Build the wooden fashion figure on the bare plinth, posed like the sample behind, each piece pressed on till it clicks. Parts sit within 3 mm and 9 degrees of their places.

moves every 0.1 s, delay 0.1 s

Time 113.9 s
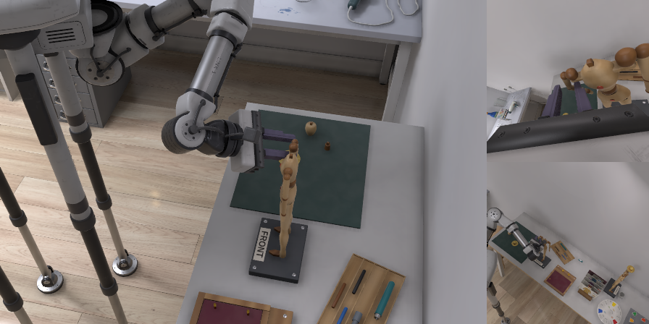C547 R522702444587542526506543410025e493649511

hold
R496499498
R490497496
R482495497
R478495504
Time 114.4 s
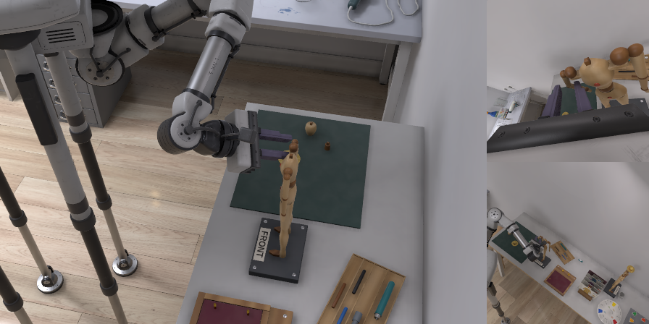C547 R518701443587542526506543410025e492648510

R487505521497499501500
R501519537494498503500
R511527545492497505500
R514528545492497506500
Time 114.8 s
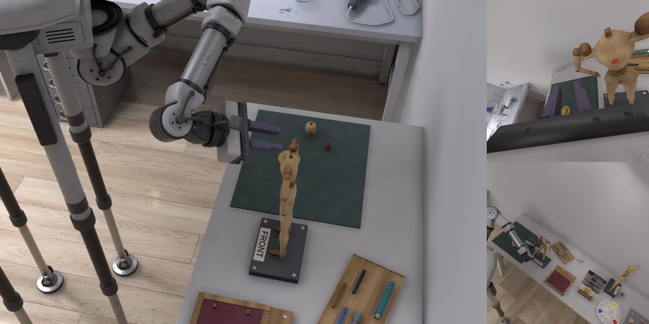C547 R516707456585547525507537407025e493651523

R514528543491497506500
R515529542491497505500
R516530541491496506500
R517530540491496506500
